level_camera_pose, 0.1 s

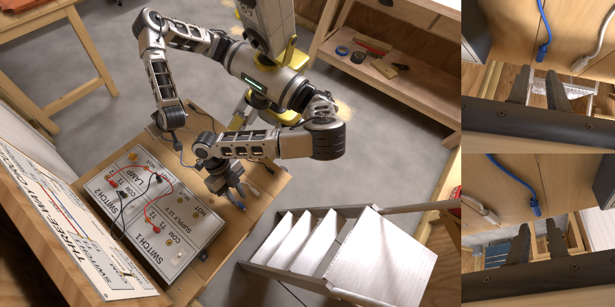R -236 687 501, -45 79 42, -68 0 -73, 24. L 50 687 239, 46 79 -42, 68 0 74, 24. Base. Camera 737, 3 86 50, 100 -4 0
R441672375455579542432500427024 L512672310546579458568500574024 B500500500

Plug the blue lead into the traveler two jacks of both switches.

R440675376455579542432500427024 L513675309546579459568500574024
